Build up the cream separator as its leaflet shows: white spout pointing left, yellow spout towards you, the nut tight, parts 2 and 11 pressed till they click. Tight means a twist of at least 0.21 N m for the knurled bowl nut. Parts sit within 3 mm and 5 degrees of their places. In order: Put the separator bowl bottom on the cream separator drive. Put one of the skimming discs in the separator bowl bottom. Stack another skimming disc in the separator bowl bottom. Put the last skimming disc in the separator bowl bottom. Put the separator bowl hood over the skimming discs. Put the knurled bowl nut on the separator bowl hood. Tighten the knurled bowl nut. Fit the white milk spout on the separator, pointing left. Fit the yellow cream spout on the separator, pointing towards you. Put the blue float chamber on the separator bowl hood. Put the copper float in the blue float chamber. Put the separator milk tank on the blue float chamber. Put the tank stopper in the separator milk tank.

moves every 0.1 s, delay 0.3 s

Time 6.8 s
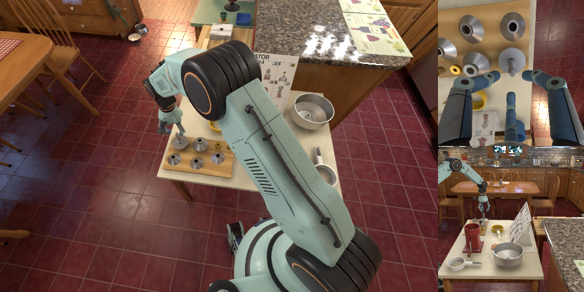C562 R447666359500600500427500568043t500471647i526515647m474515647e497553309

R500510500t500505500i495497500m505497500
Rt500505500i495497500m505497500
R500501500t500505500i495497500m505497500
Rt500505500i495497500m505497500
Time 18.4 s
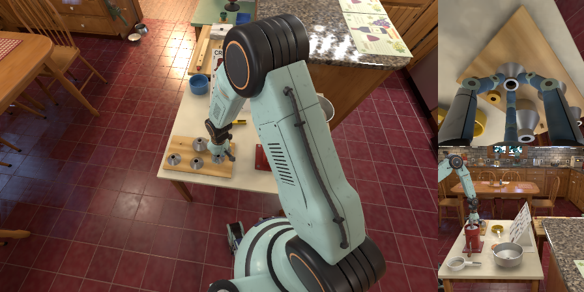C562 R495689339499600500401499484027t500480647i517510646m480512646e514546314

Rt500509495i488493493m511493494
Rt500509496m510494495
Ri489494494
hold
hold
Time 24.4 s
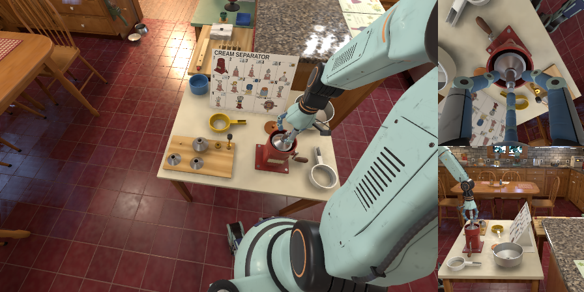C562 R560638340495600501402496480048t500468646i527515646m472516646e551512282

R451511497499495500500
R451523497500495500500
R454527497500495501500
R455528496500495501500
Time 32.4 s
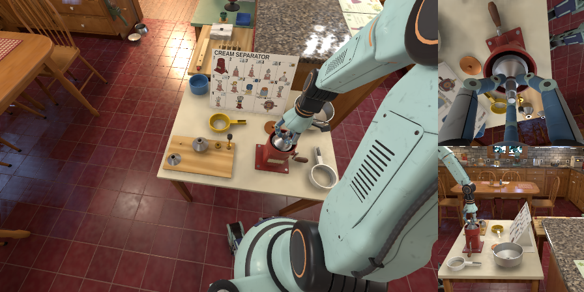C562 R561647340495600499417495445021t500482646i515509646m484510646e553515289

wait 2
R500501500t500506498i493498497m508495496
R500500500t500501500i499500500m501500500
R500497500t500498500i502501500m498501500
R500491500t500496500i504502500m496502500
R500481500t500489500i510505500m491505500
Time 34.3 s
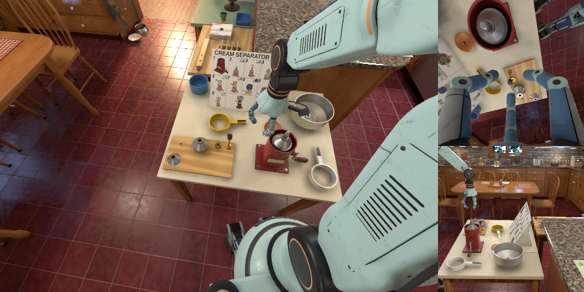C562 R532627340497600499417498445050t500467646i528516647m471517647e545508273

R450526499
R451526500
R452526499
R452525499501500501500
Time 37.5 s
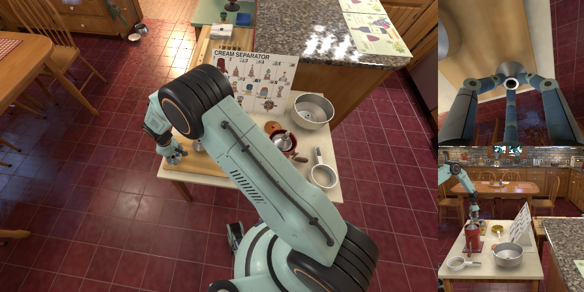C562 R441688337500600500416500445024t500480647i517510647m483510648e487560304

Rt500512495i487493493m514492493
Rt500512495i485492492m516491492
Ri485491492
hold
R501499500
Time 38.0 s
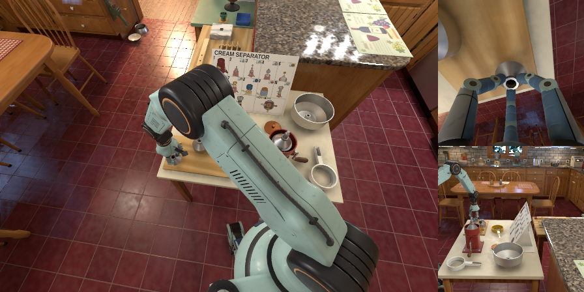C562 R441688337499600499416499445022t500481646i517510646m484510647e487560304

R503492500
R507484500t500510495i488493493m513492493
R517478500t500508497i490494495m511493495
R528475501t500509496i489494494
R536473501t500510496i488493494m513492494
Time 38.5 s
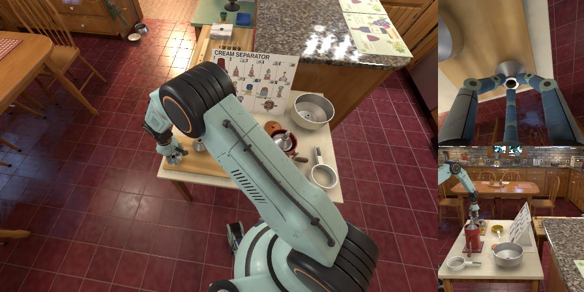C562 R442686337499600499416499445021t500481646i516509646m484509646e488559304

R542472501t500511495i487492493m515491492
R545473500t500512494i486491492m516491491
R545474500
R545473501
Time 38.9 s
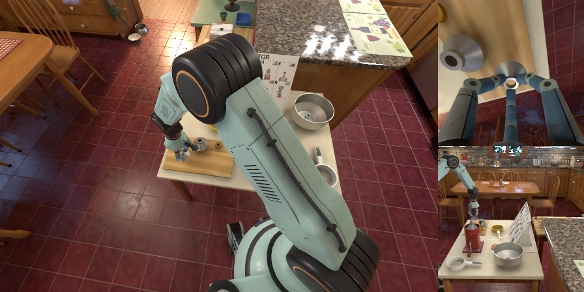C562 R455675337499600500416499445021t500481646i516510646m484509647e496547303

R545474501
R545474501
R545474501
R545474501
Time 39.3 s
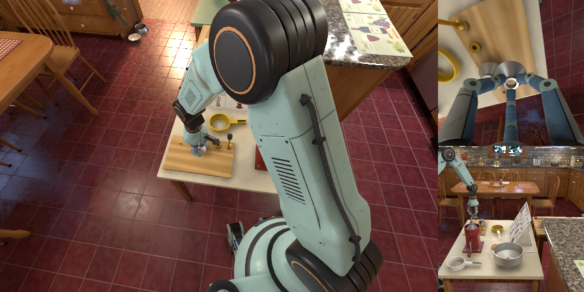C562 R475663338499600500416499445021t500482646i516510646m484509647e510533300

R546474501
R545474501
R546474501
R546474502
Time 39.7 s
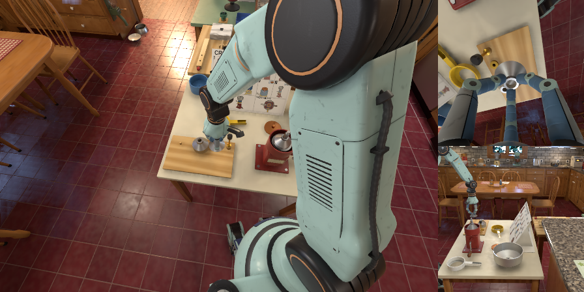C562 R495652338499600500416499445021t500482646i516510646m484509647e524522294

R545474502
R545474501
R545474501
R546473501
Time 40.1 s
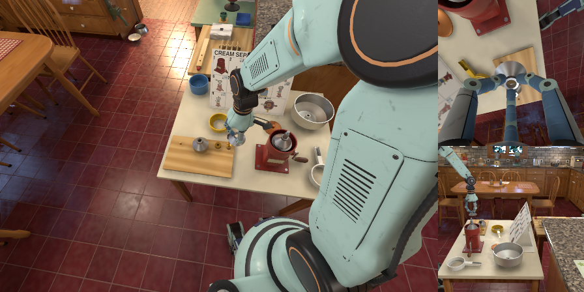C562 R516640339499600500416499445021t500482646i516510646m484509647e536515286

R546475501
R547479502
R548484502
R544499502
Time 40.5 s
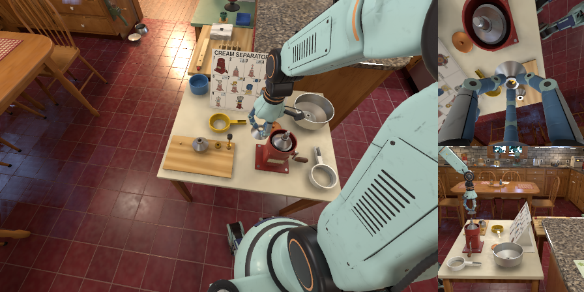C562 R533630339499600500416499445021t500482646i516510646m484509647e544509276

R538514501
R523524501
R510525501
R503516501
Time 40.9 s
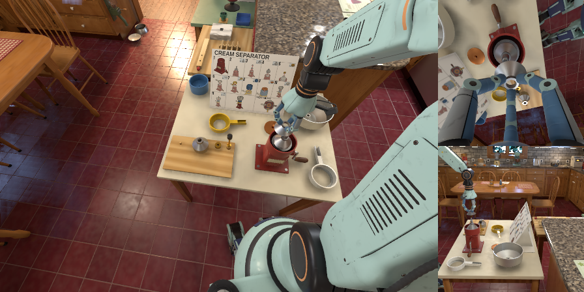C562 R556626340499600500416499445021t500482646i516510646m484509647e548508273

hold
hold
hold
R500504500499501503500
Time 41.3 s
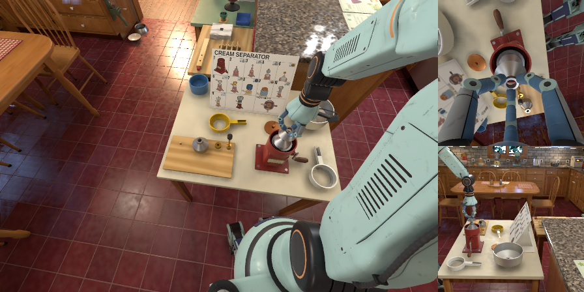C562 R560634340499600499416499445021t500482646i516510646m484509647e550511279

R501509500498501505500
R501515501499500504500
R500518501
R500517500
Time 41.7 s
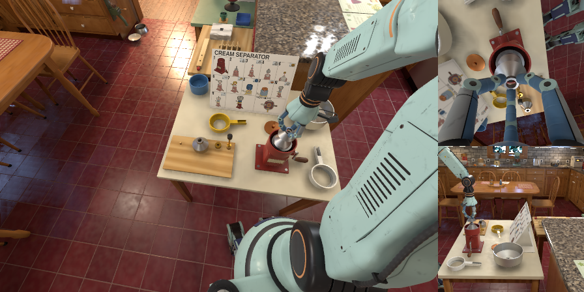C562 R560635340496600498416496446021t500482646i516510646m484509647e551511280

R500514500500500500500
R500510499
R500505499
R500502500
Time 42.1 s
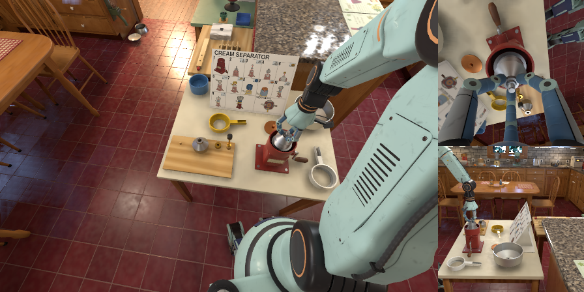C562 R560642341494600498416494445021t500482646i516510646m484509647e552514286

hold
hold
Rt500506498i493495496m508495496
R500500500t500499500i499500500m501500500
R500496500t500498500i502501500m498501500
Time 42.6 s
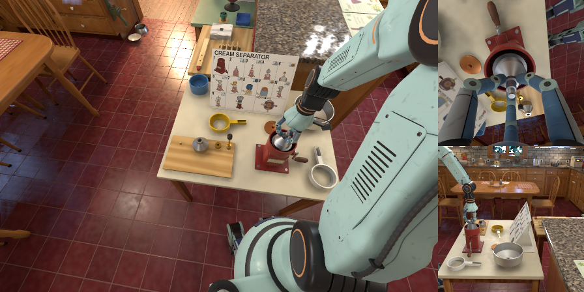C562 R560644341494600498416494445021t500482646i516510646m484509647e553515288

R500491500t500496500i504502500m496502500
R499482500t500490500i509505500m490506500
R496473501t500484500i514508500m485508500
R489467502t500488500i511506500m488506500
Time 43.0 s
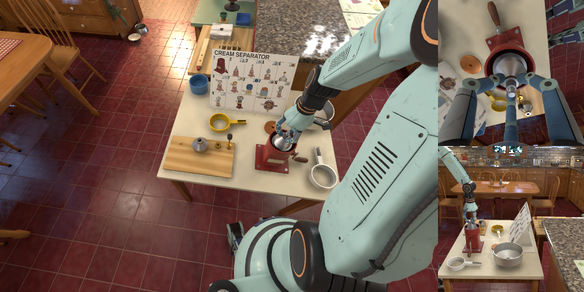C562 R560643340494600498416494445025t500479646i518511647m483510647e553515288

R480465504500500499500
R467477506
R455493508
R452507509500500500500
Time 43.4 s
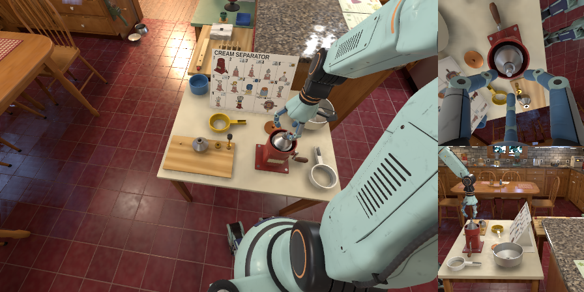C562 R557631341494600498416494446054t500465646i530517647m469517647e550511280

R452517508
R453523508500500500500
R454525508501500500500
R454525508501500500500
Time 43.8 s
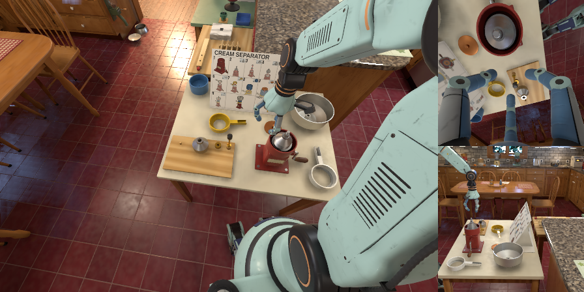C562 R538629344496600498416496446057t500464646i531518646m468518647e546510278

R453525508
R454525508501500500500
R455525508
R454525508
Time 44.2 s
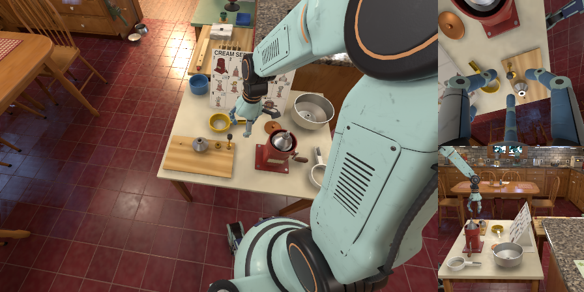C562 R517639347498600499416497446057t500464646i531518646m468518647e538515288

R454525508501500500500
R455527507
R456528507
R459529507501500500500
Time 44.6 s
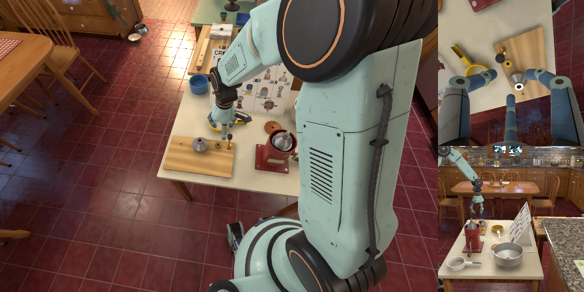C562 R497650351499600499416498446057t500464646i531518646m468518647e527523298

R465529506
R475529505
R485525503
R493515501
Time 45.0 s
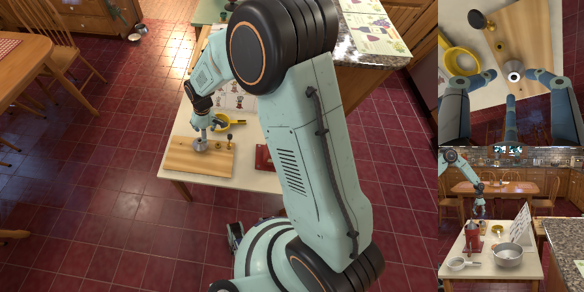C562 R478662353500600500416500446057t500464646i531518646m468518647e515535305

hold
hold
hold
R501508500t500505500i496498500m505497500
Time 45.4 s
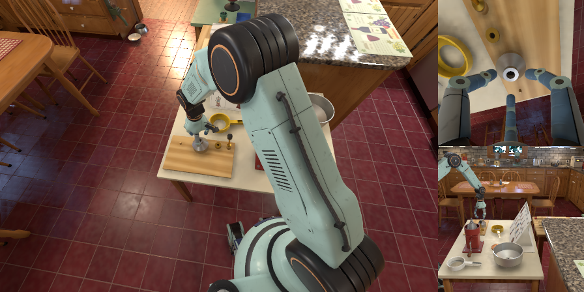C562 R472671354500600500416500446057t500464646i531518646m468518647e508543309

R501516500
R501518501499500499500i496498500m505497499
R500515501t500504500i496498500m505497499
R500511500500500500500t500504500i496498500m505498500
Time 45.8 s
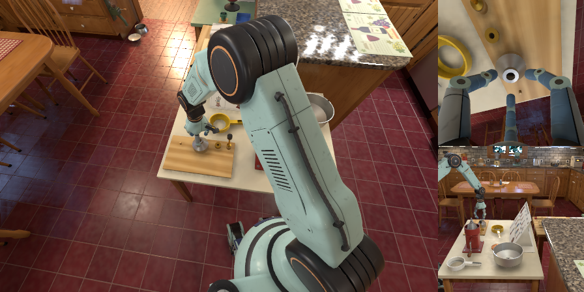C562 R472673354499600500416500446052t500467646i530517646m470517647e508544310

R500506500t500504500i496498500m504498500
Rt500504500i496498500m504498500
Rt500504500i496498500m504498500
R500500500t500504500i496497500m504498500
